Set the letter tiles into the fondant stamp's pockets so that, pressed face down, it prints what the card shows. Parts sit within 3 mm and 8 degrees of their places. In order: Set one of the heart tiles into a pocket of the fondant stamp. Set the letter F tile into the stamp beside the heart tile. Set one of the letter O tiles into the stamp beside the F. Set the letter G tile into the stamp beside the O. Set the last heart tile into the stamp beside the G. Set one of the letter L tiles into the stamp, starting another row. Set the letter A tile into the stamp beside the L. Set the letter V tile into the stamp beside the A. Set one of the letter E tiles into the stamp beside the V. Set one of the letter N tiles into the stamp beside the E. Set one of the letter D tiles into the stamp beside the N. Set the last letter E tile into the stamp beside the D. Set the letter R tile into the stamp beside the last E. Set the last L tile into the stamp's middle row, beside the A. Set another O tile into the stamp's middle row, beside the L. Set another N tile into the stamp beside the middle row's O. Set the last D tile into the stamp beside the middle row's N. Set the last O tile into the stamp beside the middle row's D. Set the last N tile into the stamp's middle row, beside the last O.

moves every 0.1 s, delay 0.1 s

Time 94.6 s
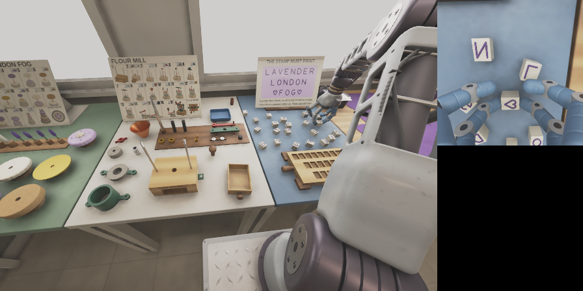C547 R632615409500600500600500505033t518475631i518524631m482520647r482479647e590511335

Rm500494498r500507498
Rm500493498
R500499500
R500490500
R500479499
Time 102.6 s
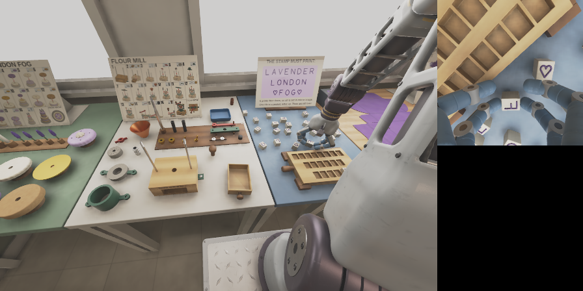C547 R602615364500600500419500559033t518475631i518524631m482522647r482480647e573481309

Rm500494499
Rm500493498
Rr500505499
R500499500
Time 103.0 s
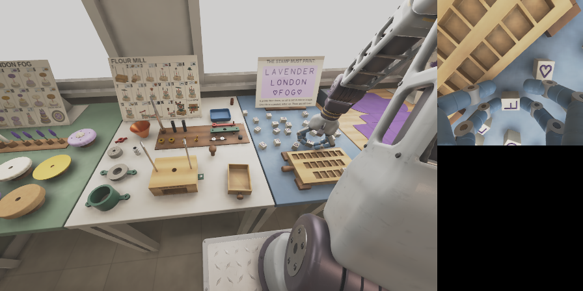C547 R602615364500600500419500559033t518475631i518524631m482520648r482480647e573481309

R500490500m500493498r500506499
R500479498500501500500
R502474488500508500500
R504475475500517501500
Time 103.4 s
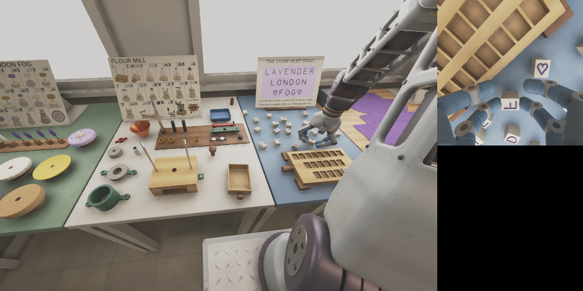C547 R602610364500600500419500559033t518475631i518524631m482520647r482479648e572479306

R506481457499528501500
R508489444497537502500
R510497441494539504500
R511502446491536505500
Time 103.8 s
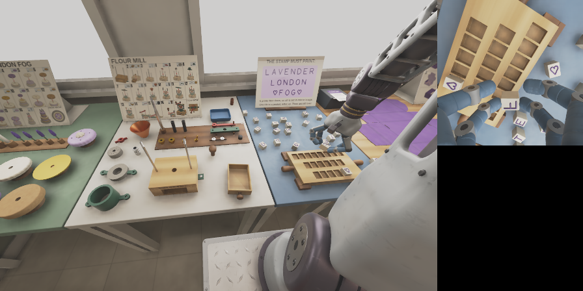C547 R605602347498600499449500586033t518475631i518524631m482520647r482479648e569473291

R509504460491527505500
R506505475493518504500
R503508488495509503500
R501509496
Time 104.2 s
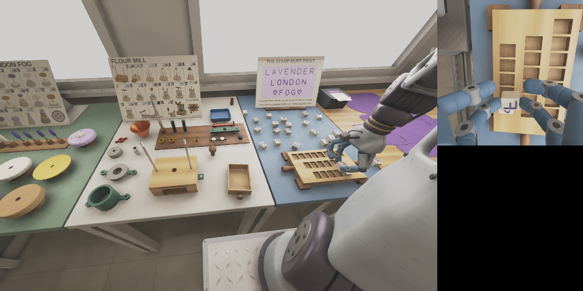C547 R608603329489599491488508599033t518475631i518524631m482520647r482479648e572472286

hold
R500501500
hold
hold
R501504501499498500500
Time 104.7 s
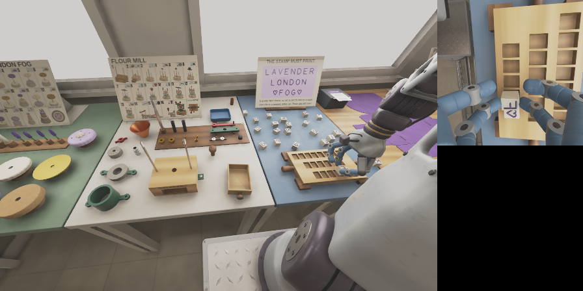C547 R608606327488599489490510599033t518475631i518524631m482520647r482479648e574473288

R501506501498498500500
R502505502
R502501502500499500500
R501502501501499499500
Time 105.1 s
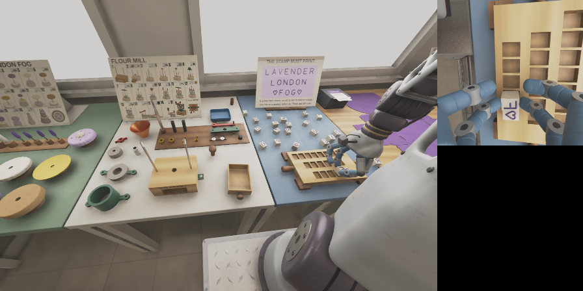C547 R609608328488598487488512599033t518475631i518524631m482520647r482479648e575474290

R499503500503500497500
R498504499505500495500
R497504497507500493500
R497506497507500492500
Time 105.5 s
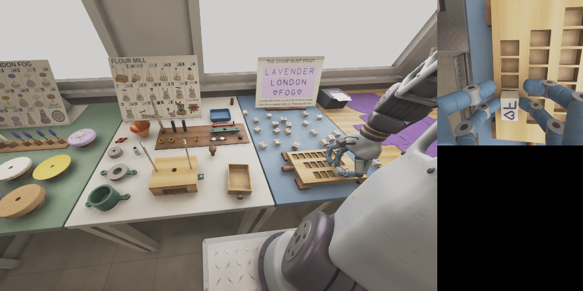C547 R609609328492599491488508599033t518475631i518524631m482519647r482479648e574473289

R498506498506500494500
R499503499503500497500
hold
hold
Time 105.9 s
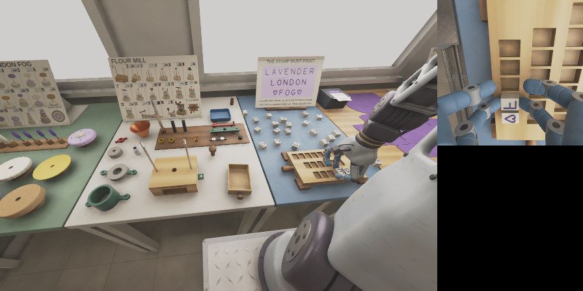C547 R608611327500600499489501599033t518475631i518524631m482519647r482479648e571471286

hold
Rm500504500r500496500
Rm500503499
Rm500503499
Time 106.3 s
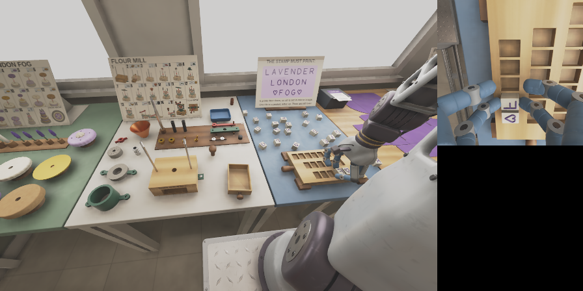C547 R608611327501600499489501599033t518475631i518524631m482521647r482478648e571471286

Rm500504500r500496500
Rm500505500r500497499
Rm500505500
hold
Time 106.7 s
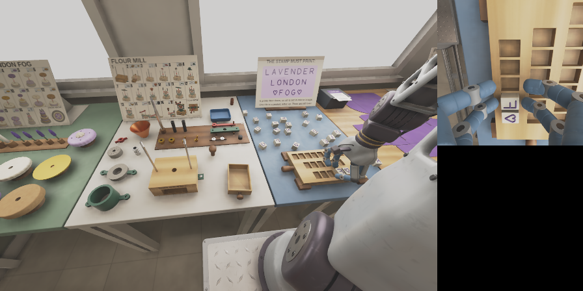C547 R608611327501600499489501599033t518475630i518524631m482525647r482474647e571471286

hold
Rr500499500
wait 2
R500491500
R499482501500499500500
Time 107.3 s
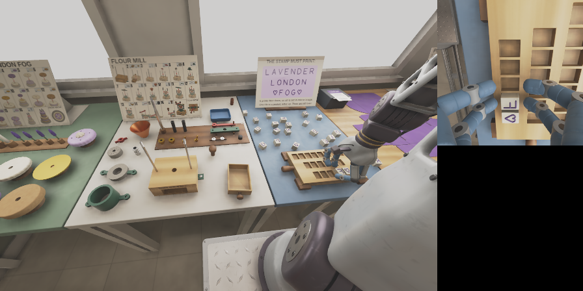C547 R608610327500600499489501599033t518475630i518524631m482527647r482472647e571471286

R493483507500492500500
R485490514500484500500
R475496523500473501500
R467499532500464501500
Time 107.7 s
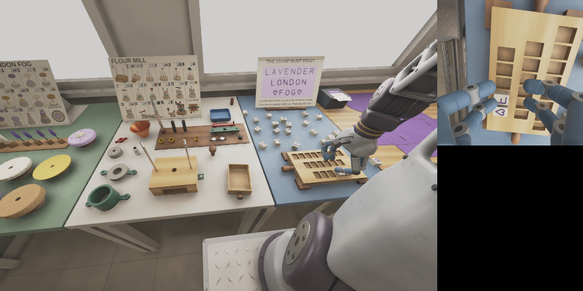C547 R603604332501600499472501596033t518475630i518524631m482527647r482472647e566470283

R462500537500459501500
R461500539500456501500
R461500541501455501500
R462500542501455501500
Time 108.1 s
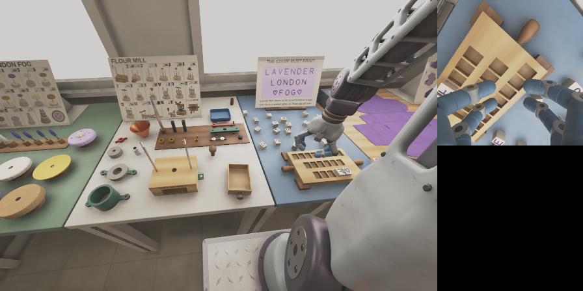C547 R587604348501600498420502560033t518475630i518524631m482527647r482472647e562471290

R463500543501455501500
R463501544500455501500
R463500545500456501500
R464500546501456501500
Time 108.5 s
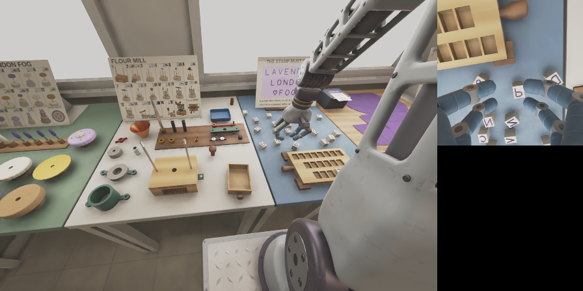C547 R571604367501600499400501496033t518475630i518524631m482527647r482472647e557474300

R466504543501459501500
R470508538501464501500
R478510529501474501500
R486509519501483501500
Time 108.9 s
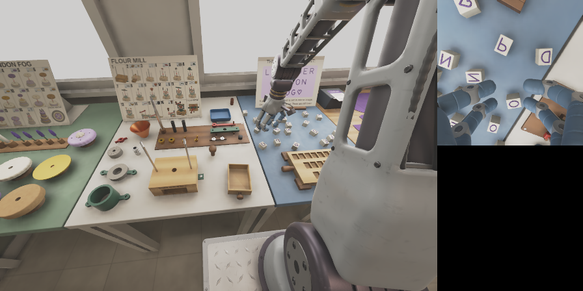C547 R557606385500600500419500442033t518475630i518524631m482527647r482472647e552480313

R493506509501492500500
R498502502500498500500
R500500500
hold
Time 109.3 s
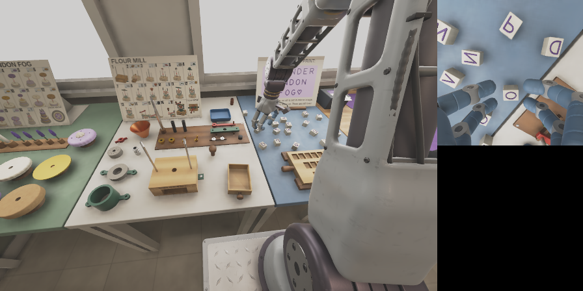C547 R554609389500600500425500433033t518475630i518524631m482527647r482472647e550483318

R500501500
R500506499
R499512499
R499513500
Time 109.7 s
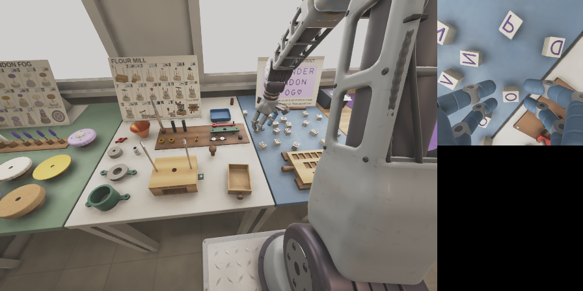C547 R554610388500600500425500434033t518475630i518524631m482527647r482472647e550484318

R500511500
R500508500
R500505500
hold
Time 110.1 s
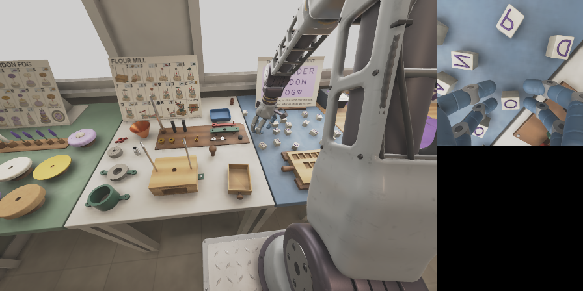C547 R554615388500600500425500434033t518475630i518524631m482527647r482472647e550485321

hold
hold
Rm500496500r500504500
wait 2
Rm500496500r500504500
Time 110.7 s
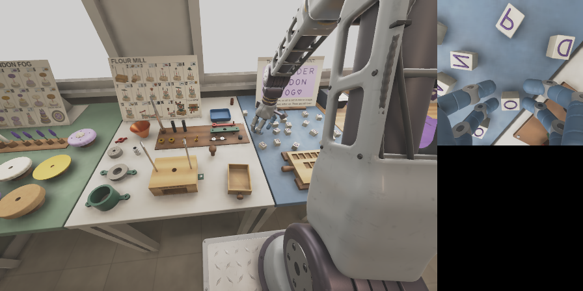C547 R554615388500600500425500434033t518475630i518524631m482524647r482476647e550486321

Rm500496500r500504500
Rm500496500r500504500
Rm500496500r500504500
Rm500496500r500504500
Rm500496500r500504500
Rm500495499r500505499
Rm500494499r500506499
Rm500493498r500507498
R500499500
R500490500
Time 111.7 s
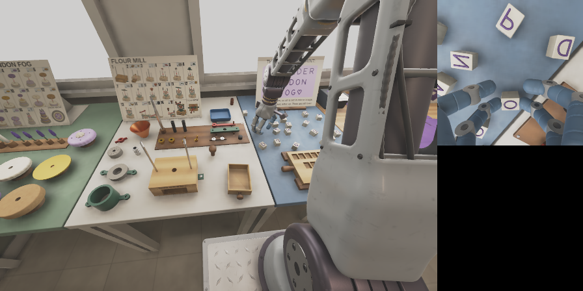C547 R554615388500600500425500434033t518475631i518524631m482520647r482480648e550485321

R501479499500501500500
R507474490501508500500
R514475479500519500500
R524481465499533500500
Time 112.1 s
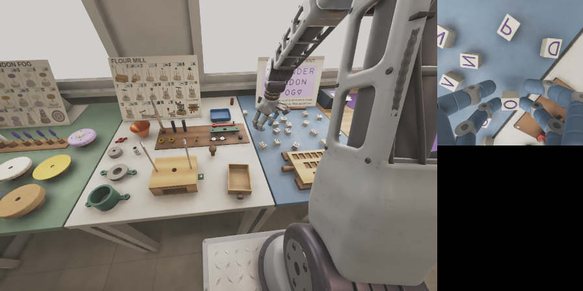C547 R555608387500600500422500438033t518475631i518524631m482520647r482480648e551482316

R532490454499543500500
R536496447499550500500
R538499446499553501500
R539499448497553501500
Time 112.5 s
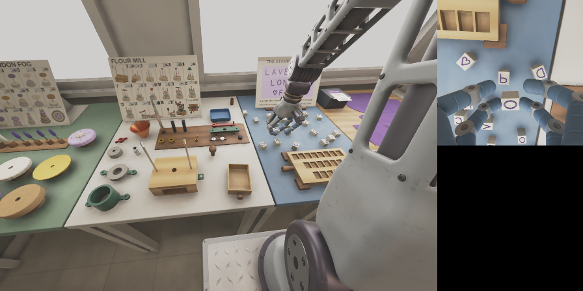C547 R568602368500600500400500494033t518475631i518524631m482520647r482480648e555474301

R540499449496553501500
R540500451494554501500
R541500453493553502500
R539501458492549502500
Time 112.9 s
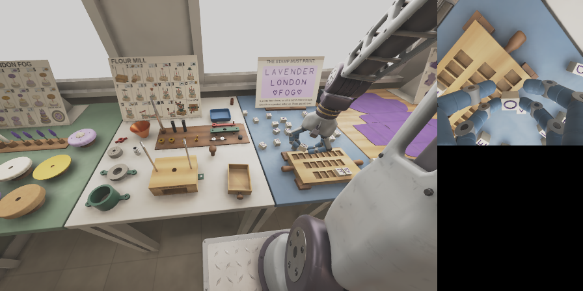C547 R585602345496600497427499568033t518475631i518524631m482520647r482480648e561470288

R536502463491543502500
R527505473492531501500
R518506484494519500500
R509507493496509500500
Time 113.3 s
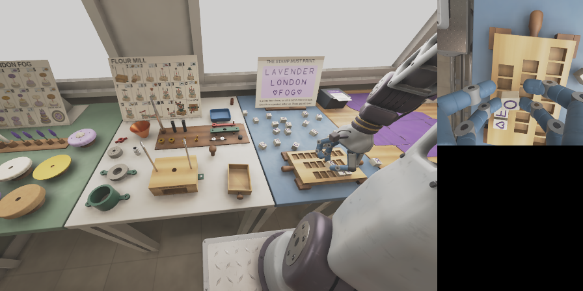C547 R599603329488599491482507598033t518475631i518524631m482520647r482480648e568470285

R503508498
R500506500
hold
hold
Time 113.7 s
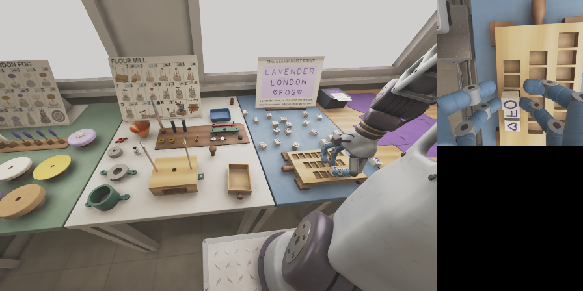C547 R602606327487598488490510599033t518475631i518524631m482520647r482480648e571472287

hold
R500503501
R501505502
R502504502
R502502502
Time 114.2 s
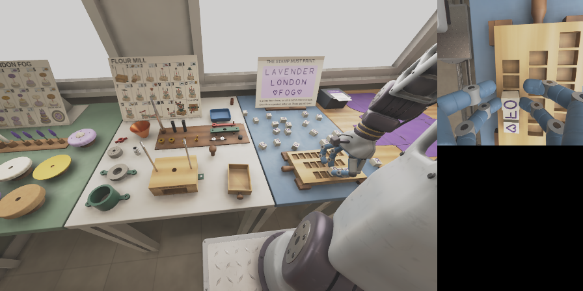C547 R602607327487598488490510599033t518475631i518524631m482520647r482480648e571472288

R501502501501501499500
R499503500503501498500
R497504498505500495500
R497505497507499492500
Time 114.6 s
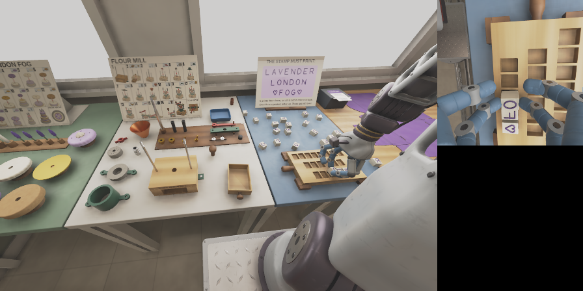C547 R602608328488599490491509599033t518475631i518524631m482520647r482479648e571472288

R497505498507500492500
R498505498505500494500
R499504499503500497500
hold
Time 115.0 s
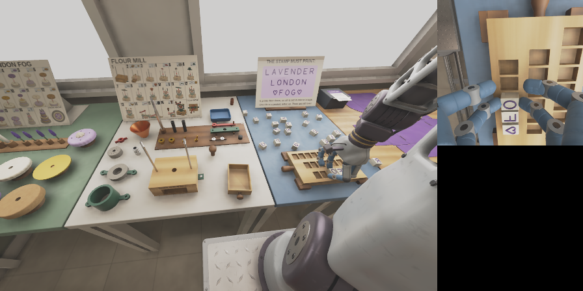C547 R601610327499600499491501600033t518475630i518524631m482519647r482479648e568470284

hold
Rm500504500r500496500
hold
Rm500503499
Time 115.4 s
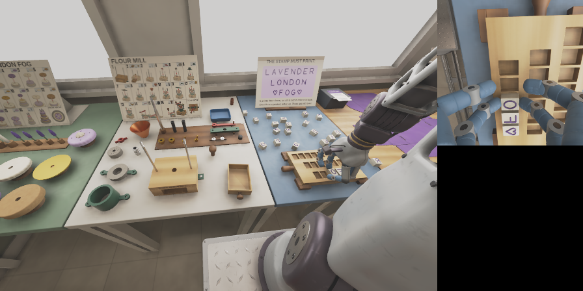C547 R601611327500600500491500600033t518475630i518524631m482521647r482478648e568470284

Rm500504500r500496500
Rm500504500r500496499
Rm500505500r500497499
Rm500503500
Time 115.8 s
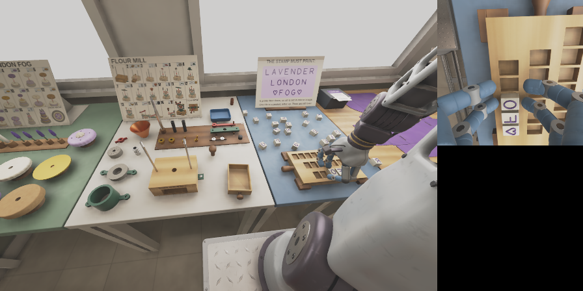C547 R601611327500600500491500600033t518475630i518524631m482525647r482474647e568470284

hold
hold
R500490500
R500481502
R501483511500503500500
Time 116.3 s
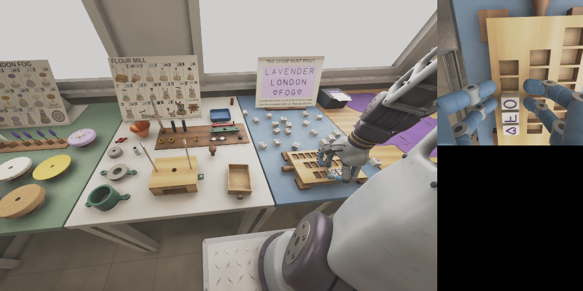C547 R601609327500600500491500600033t518475630i518524631m482527647r482472647e567470283

R503491525500508500500
R505497542500513500500
R507499555500517500500
R508500564500520500500
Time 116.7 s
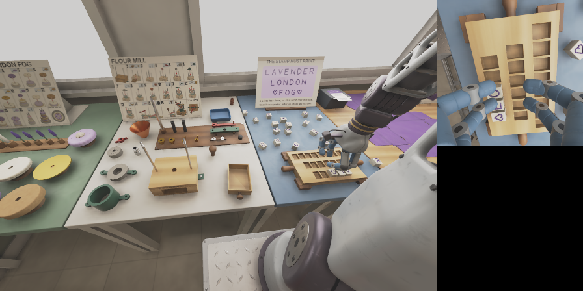C547 R602604337500600500502500600033t518475630i518524631m482527647r482472647e566470286

R509500567500521500500
R509501568500521500500
R510500568501521500500
R510500568501521500500
